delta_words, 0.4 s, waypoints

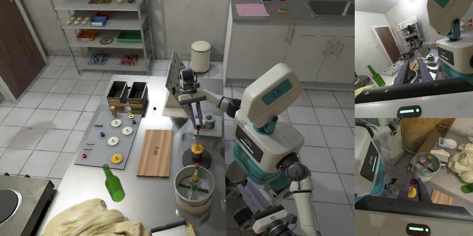R 74 917 824, 19 72 -67, -96 1 -27, 24. L 234 882 473, -40 7 92, 91 18 38, 32. Base. Camera 1210, -2 72 69, 100 3 0

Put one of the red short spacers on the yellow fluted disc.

R down 101 tipaway 0 close 23 L right 0 tipaway 0 B500500500
